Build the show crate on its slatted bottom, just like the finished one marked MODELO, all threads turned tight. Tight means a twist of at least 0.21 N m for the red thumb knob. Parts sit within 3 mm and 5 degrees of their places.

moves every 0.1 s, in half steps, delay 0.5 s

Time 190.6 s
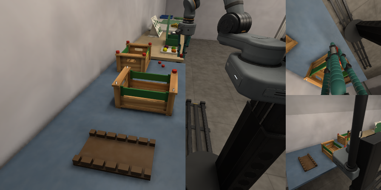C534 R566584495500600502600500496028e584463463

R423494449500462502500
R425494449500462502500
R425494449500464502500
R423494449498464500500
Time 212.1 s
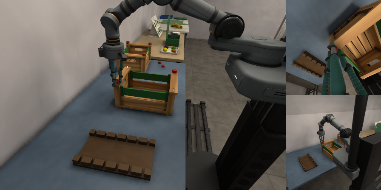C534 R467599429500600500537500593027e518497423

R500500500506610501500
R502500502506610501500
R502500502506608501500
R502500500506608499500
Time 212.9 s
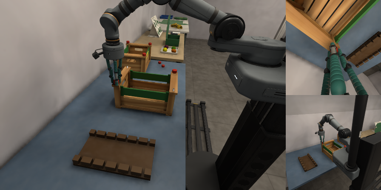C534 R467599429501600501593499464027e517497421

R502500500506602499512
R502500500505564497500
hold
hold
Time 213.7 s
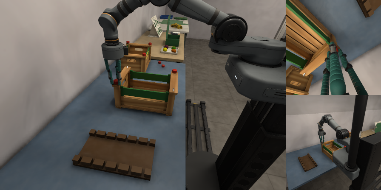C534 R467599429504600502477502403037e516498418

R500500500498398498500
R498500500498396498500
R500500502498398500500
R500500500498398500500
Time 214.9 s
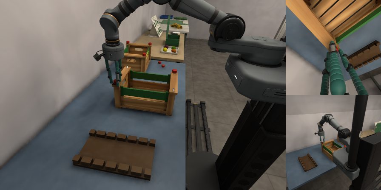C534 R467599429501600503600499501039e517497419

R500500500498396500500
R500500498498398500500
R500500500498398498500
R500500500498396498500
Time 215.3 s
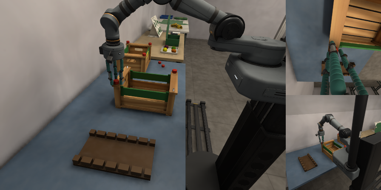C534 R467599429501600502563498578039e518497422

R500500500498396498500
R500500500498398498500
R500500500498396498500
R502502500498398498500
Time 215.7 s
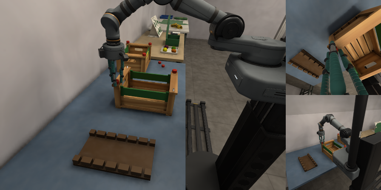C534 R467599429500600501489499599039e518498423

R500500500498404498500
R500500500498440498500
R500500500500480500500
hold
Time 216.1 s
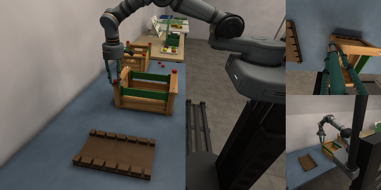C534 R467599429502600500422502562039e518499424

R500500500500500500486
hold
hold
hold
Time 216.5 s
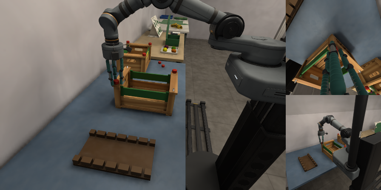C534 R467599429503600500402503520040e518500424

hold
hold
hold
hold
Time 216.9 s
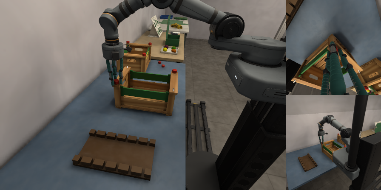C534 R467599429503600500402503520031e518500424

hold
hold
R502500500
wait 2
R502500500500546500500e505498503
R502500500502590502500
R502500500502602502500
R502500500502604500500
R502500500502606500500
R502500500502606502500
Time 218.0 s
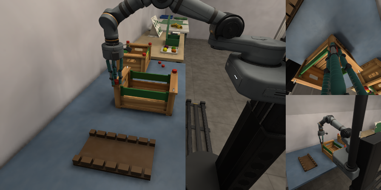C534 R467599429503600500402503520028e518500424

R502500502502604502500
R502500502502604502500
R502500502502604502500
R502500502502604502500e502498500
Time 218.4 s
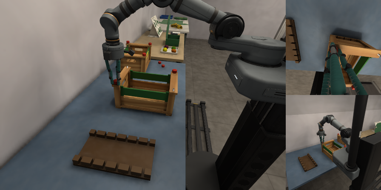C534 R467599429502600500440501580028e518499424

R502500502502604502500
R502500502502602502500
R502500502502604500500
R502500502502604500500
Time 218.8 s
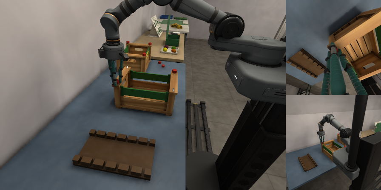C534 R467599429500600501525499597028e518497422

R502500502503604503500
R502500502503604503500
R502500502504604501500
R502500502502604500500
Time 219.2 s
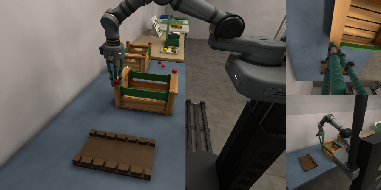C534 R467600429500600502581499559028e518497422

R502500502502604500500
R503500503504606501500
R503500503504608501500
R502500502504602501500
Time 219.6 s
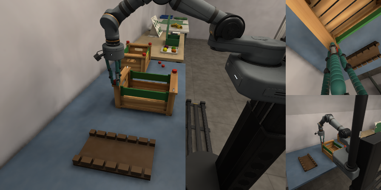C534 R467600429501600503596500474028e517497420

R502500498502568500500
hold
hold
hold
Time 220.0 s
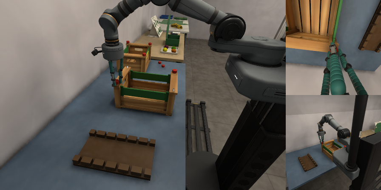C534 R467600429502600502551501414029e516498419

R500500498500500500511
hold
hold
hold
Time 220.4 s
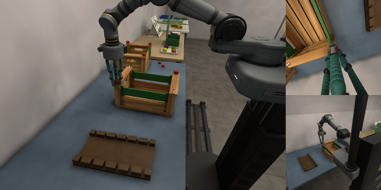C534 R467600430503600502514502401029e516498418

R498484500502500500510
R500458500
R507438508500494500500
R515434526498482500500
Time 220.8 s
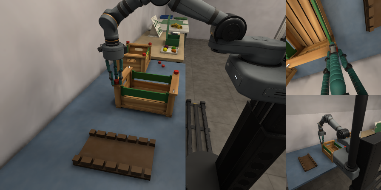C534 R468600429503600502514502401036e516498418

R527448547498472498500
R538474561498466498500
R543494568500464500500
R544504573500464500500
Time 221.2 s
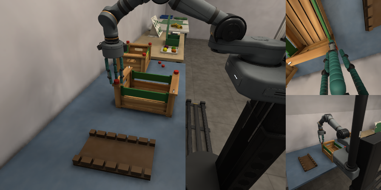C534 R467595429503600503514503401050e517495418

R544510573498466498500
R544514573498466498500
R542516570500464500500
R542518570500464500500
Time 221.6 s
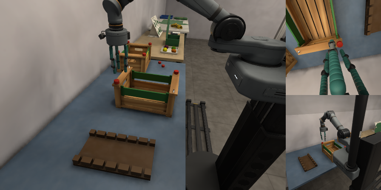C534 R474585440502600503536502407050e525485426

R544518571500464500500
R544518571500464500500
R542518570500464500500
R542518570500464500500
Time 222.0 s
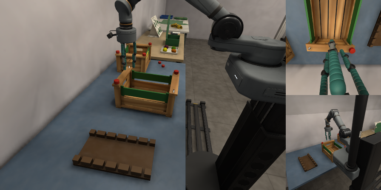C534 R484587456502600503560501420050e530483437

R544518571500464500500
R544520571500464500500
R544520571500464498500
R542518570500464500500
